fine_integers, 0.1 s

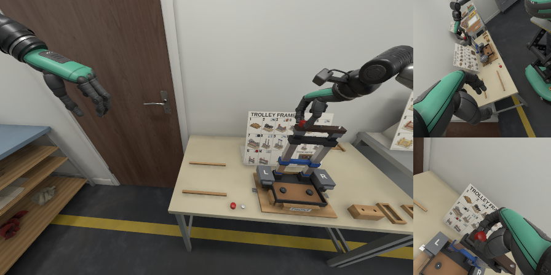R 547 -286 1121, -1 1 -100, 99 12 -1, 16, tips 15 33 124, 23 62 124, 6 65 125, -9 40 61, -21 39 55. L 408 335 1211, 0 0 -100, -17 99 0, 38, tips 15 -20 125, 24 -73 125, 7 -74 126, -10 -40 66, -21 -39 60. Base. Head 5 35. Camera 117 8 1375, 78 7 -62, 9 -100 -1
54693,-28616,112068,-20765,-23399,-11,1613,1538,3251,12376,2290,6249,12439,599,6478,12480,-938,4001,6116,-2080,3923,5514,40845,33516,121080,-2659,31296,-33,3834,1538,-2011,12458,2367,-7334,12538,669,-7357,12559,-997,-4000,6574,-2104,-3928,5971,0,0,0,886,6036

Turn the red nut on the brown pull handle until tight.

54790,-28518,112228,-26010,-17550,-87,291,1540,3350,12377,2295,6250,12440,593,6428,12478,-939,4005,6233,-2068,3926,5642,40806,33479,121111,-2660,31287,-28,3831,1549,-1954,12459,2370,-7336,12536,668,-7362,12556,-1006,-4027,6504,-2076,-3931,5984,-11,-12,0,884,6035
